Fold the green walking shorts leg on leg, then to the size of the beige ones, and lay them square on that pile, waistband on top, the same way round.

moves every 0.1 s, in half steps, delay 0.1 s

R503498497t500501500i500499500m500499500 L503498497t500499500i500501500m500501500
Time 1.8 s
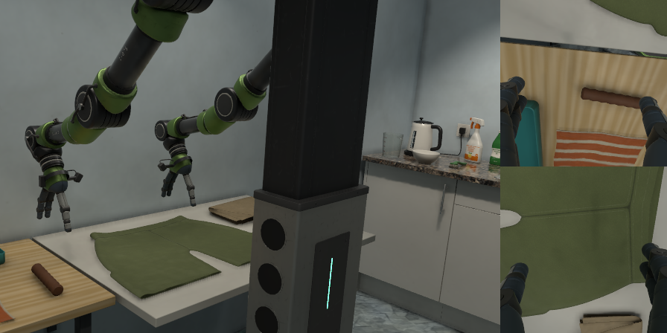C512 R442621664500600500428500569126t500425646i512574647m488574647e489534620 L366621584500600500572500431126t500575645i512426647m488426647e412534540

R504500495500502500500t500509500i500491500m500491500 L503500499501498503500t500491500i500509500m500509500
R503506491502504501500t500512500i500488500m500488500 L500502500501494504500t500488500i500512500m500512500
R505514485504506501500t500511499i500489499m500489499 L499506502502488507500t500489500i500511500m500511500
R508524477505510504500t500510499i500490499m500490499 L497512503502482511500t500489500i500511500m500511500
R512530472505514504500t500511500i500489500m500489500 L497516503503476514500t500489500i500511500m500511500
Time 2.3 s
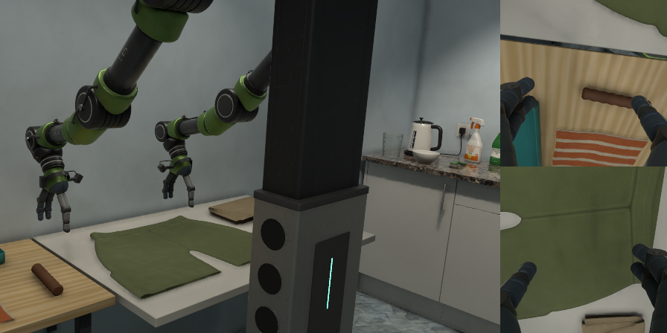C512 R442622663500600501429500570108t500437646i512562647m488562647e489536619 L366622584498600500575502433109t500564646i512438647m488438647e413535540

R515534465505518504500t500512500i500488500m500488500 L497518503505472517500t500489500i500511500m500511500
R516536461505518504500t500512500i500488500m500488500 L498518506506468517500t500489500i500511500m500511500
R519536460505518504500t500512500i500488500m500488500 L498518506506466517500t500489500i500511500m500511500
R521536461505520504500t500512500i500488500m500488500 L499516504506466517500t500489500i500511500m500511500
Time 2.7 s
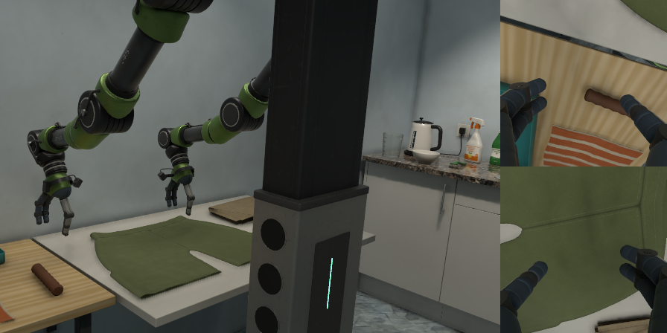C512 R444628658498600504436496577080t500451645i512548647m488548647e494542613 L365625585488599501584511447082t500550646i512451647m488451647e415538537

R521532459505520504500t500512500i500488500m500488500 L499514502505466515500t500489500i500511500m500511500
R522530457505520504500t500512500i500488500m500488500 L502514501505464515500t500489500i500512500m500512500
R523528455505520504500t500509498i500493499m500493499 L502514501506464513500t500496499i500503499m500503499
R525526454503520503500t500503500i500497500m500497500 L505514498507462511500t500485497i500511498m500511498
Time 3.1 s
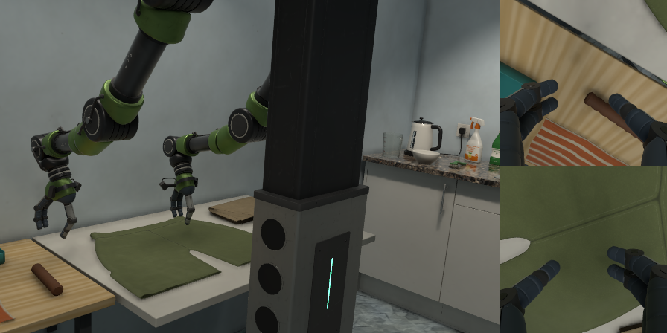C512 R448635650497600508447491585048t500467645i512532647m488532647e503550604 L364629586477597501593522469052t500535646i512466647m488466647e420543534

R528524453503520503500t500507499i500494499m500494499 L507510498507462511500t500497500i500502500m500502500
R528522453503520503500t500516496i500487497m500487497 L509510499507462509500t500487497i500511498m500511498
R530520451501520503500t500504500i500497500m500497500 L509510499507462509500t500501501i500499501m500499501
R530516451501520503500t500494501i500504501m500504501 L511510498508462507500t500503501i500499501m500499501
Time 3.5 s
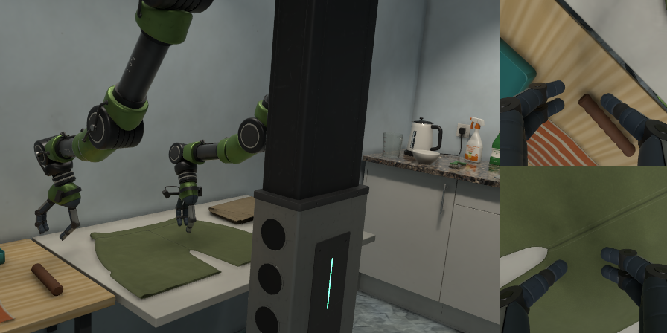C512 R452640642496599510459489590027t500479643i512523645m488523645e511555597 L365631586472596499596528493034t500525644i512474645m488474645e423546530

R532514452501520503500t500490503 L512508496509462505500
R533512450501520503500i500504501m500504501 L516506497508462503500
R534510448499520502500 L516506497508460503500
R534508448499522502500 L518506496508460503500
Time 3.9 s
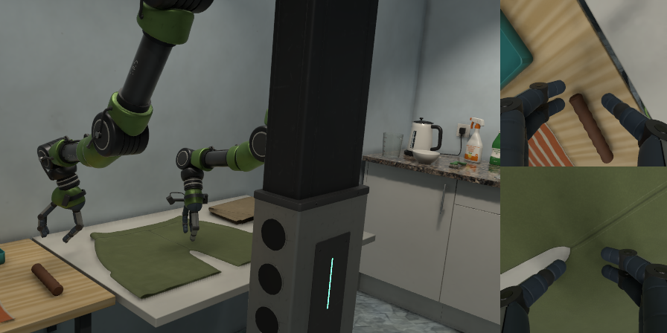C512 R458642633496599512470488595042t500470646i512529646m488529646e519559589 L367633586469595496594531517042t500530645i512471647m488471647e427549527

R536506447499522502500 L520506497508460501500
R538502448497520501500 L523504496509460499500
R538500448497520501500 L522502497510460497500
R536498447497520501500 L525504496510460497500
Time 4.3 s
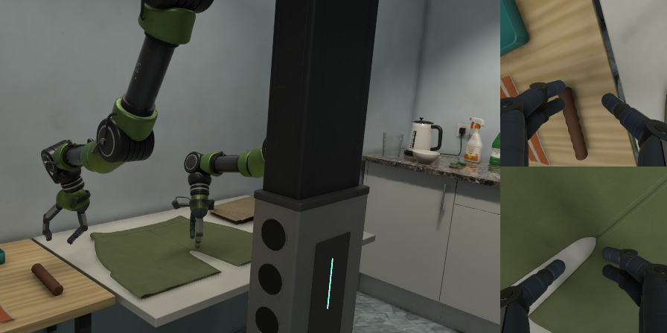C512 R463643625497599512482488598042t500470646i512529647m488529647e526561583 L369634586470595493587530538042t500530645i512471647m488471647e430551524

R539496446497520501500 L525502496510460495500
R540492444496520501500 L529502498508460495500
R541490445496520501500 L530500498509460493500
R540488444496522501500 L532500499510462491500
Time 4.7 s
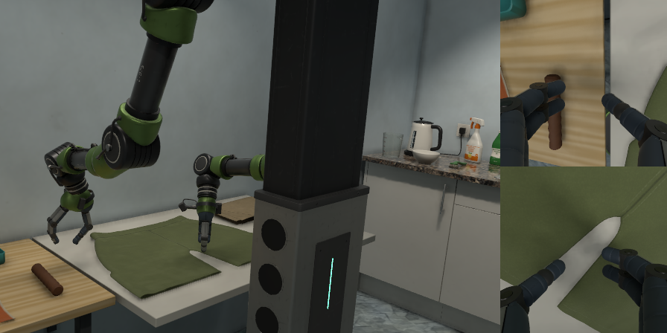C512 R470643616498599510494490599042t500470646i512529647m488529647e535562575 L374635585475596491576525560042t500530645i512471647m488471647e434554520

R541486445496522501500 L532498499512462491500
R541482445494520500500 L532498501512462490500
R541480445494520500500 L533496502510460489500
R541476445494520500500 L535494502511460487500
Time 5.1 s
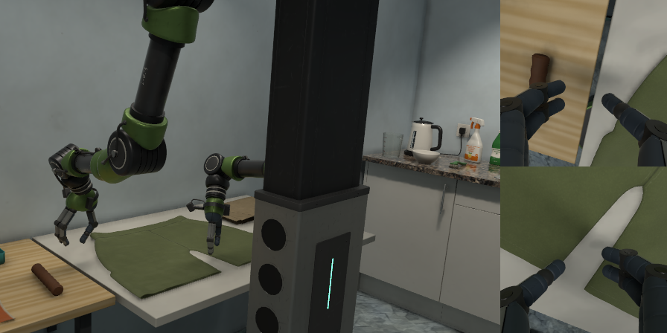C512 R477640606499600507507493599042t500470646i512529647m488529647e545561568 L380635585483598492560517578042t500530645i512471647m488471647e438556516

R541474445494520500500 L537492503512462485500
R539474446494518500500 L535492504512464485500
R535476451494516500500 L532492505511468487500
R528478459494514500500 L526492503509474488500
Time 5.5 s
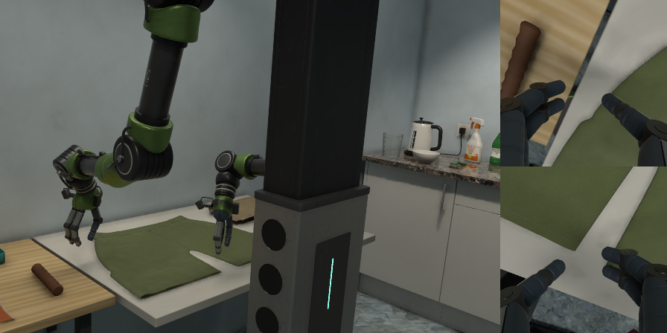C512 R484636596500600504519496598042t500470646i512529647m488529647e555559561 L386634586493600496541507591042t500530645i512471647m488471647e442558512

R522482470494510500500 L520494503508480490500
R513488481496508501500 L512496502505486493500
L506498500
hold
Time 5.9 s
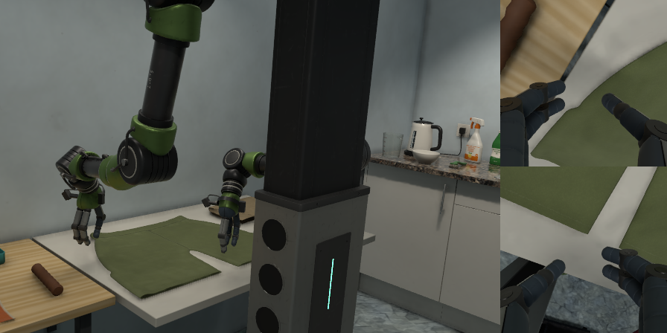C512 R488633590500600500526500596042t500470646i512529647m488529647e560557557 L390633587500600500528500596042t500530645i512471647m488471647e445559510

hold
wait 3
R503498497
L503498497
hold
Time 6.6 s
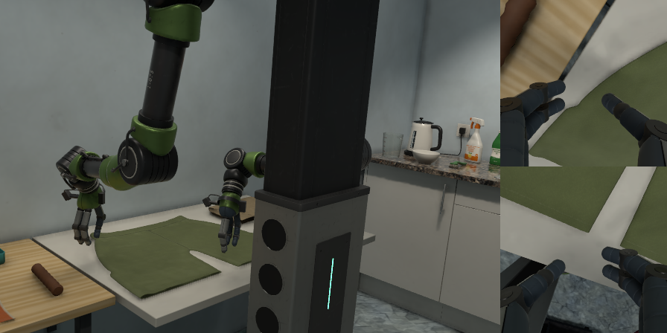C512 R488633589500600500527500596042t500470646i512529647m488529647e561557556 L390633587500600500527500596042t500530645i512471647m488471647e445559510

hold
L501498498
hold
hold
B503498496
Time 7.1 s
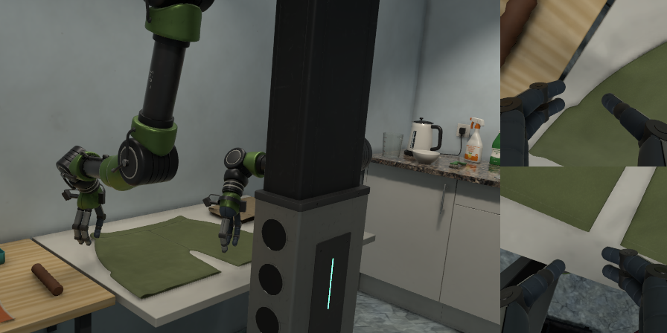C512 R488633589500600500527500596042t500470646i512529647m488529647e561557556 L390632587500600500527500596042t500530645i512471647m488471647e445559510

B510491485
B519482471
B528472457
B535465446
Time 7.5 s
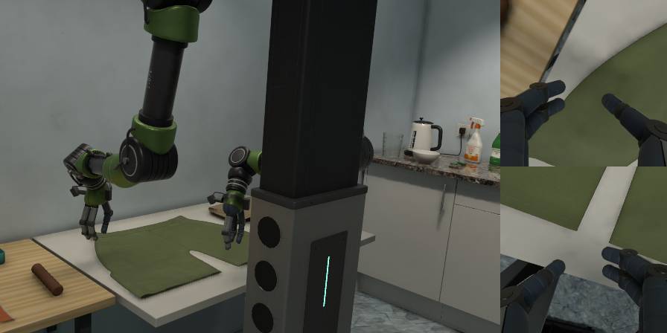C512 R492632596500600501533499595042t500470646i512529647m488529647e562557560 L394632599500600501532499595042t500530645i512471647m488471647e444559518

B540459437
B543455432
B545453429
B544454430
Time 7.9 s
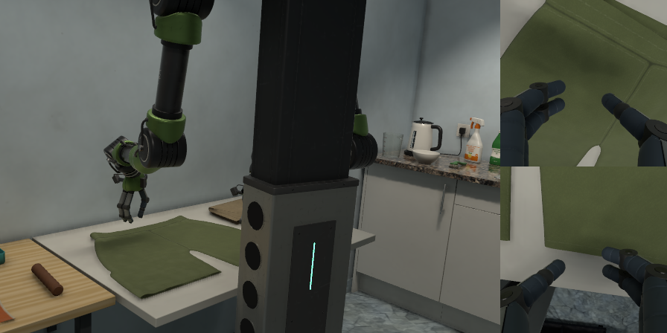C512 R508633626500600500550500587042t500470646i512529647m488529647e568557574 L412633648500600500550500587042t500530645i512471647m488471647e446559554

B541457434
B536462442
B530470452
B522478464
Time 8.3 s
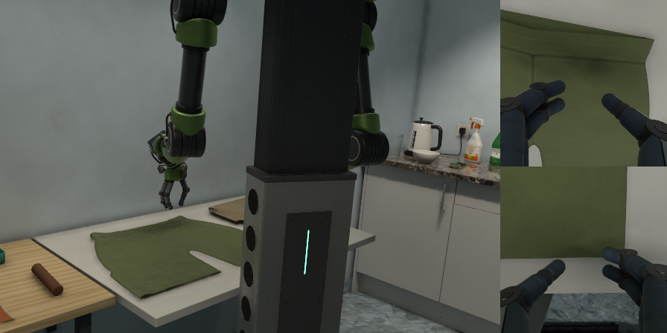C512 R529633650500600500565501576042t500470646i512529647m488529647e579556587 L439633689500600500565500576042t500530645i512471647m488471647e454559591

B514487478
hold
hold
hold
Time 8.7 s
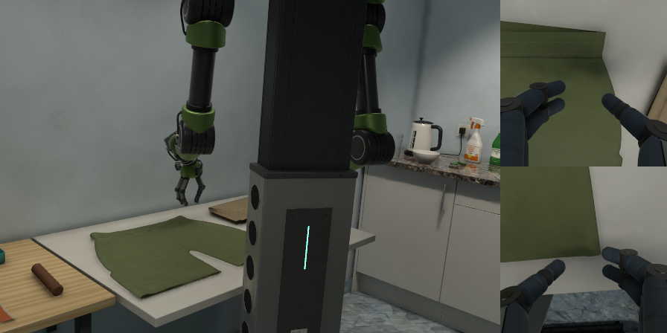C512 R535633655499600500569501572042t500470646i512529647m488529647e584556591 L448633699500600500569500572042t500530645i512471647m488471647e459559605

hold
hold
hold
hold
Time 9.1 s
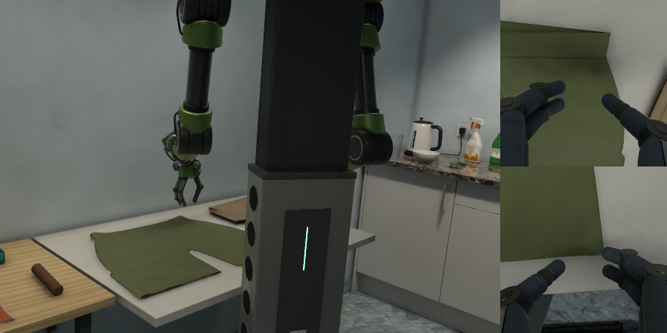C512 R534632655500600500569500572042t500470646i512529647m488529647e583557591 L447632698500600500569500572042t500530645i512471647m488471647e459559605

hold
hold
hold
hold
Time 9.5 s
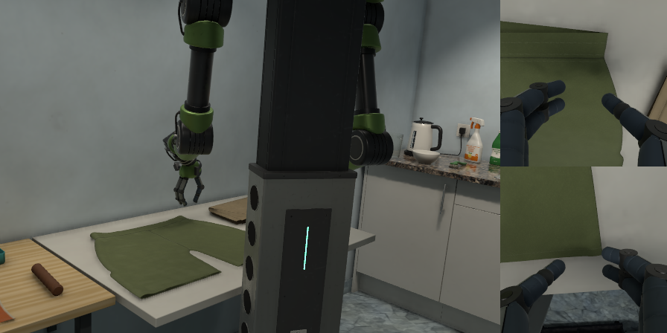C512 R535633655500600500569500572042t500470646i512529647m488529647e583557592 L447632699500600500569500572042t500530645i512471647m488471647e459559605

hold
R502502501 L499502504
R504506501 L495504509
R506510502 L491508514
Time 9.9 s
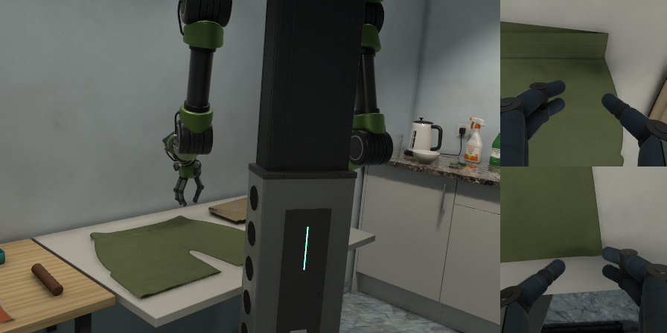C512 R535633655500600500569500572042t500470646i512529647m488529647e583557592 L447633699500600500569500572042t500530645i512471647m488471647e459559606

R506514502 L487512519
R508518503 L485518522
R509522503 L485522524
R509526503 L484526526
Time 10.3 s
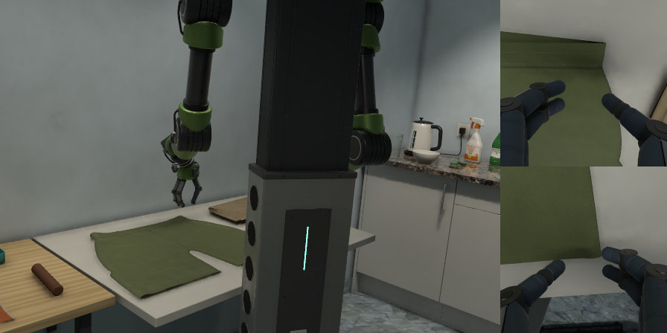C512 R536636656500600500569500572042t500470646i512529647m488529647e582557592 L444636703500600500569500572042t500530645i512471647m488471647e457558609

R507528505 L485528524
R506530502 L486528520
R506530502 L489528517
R504530501 L491530514
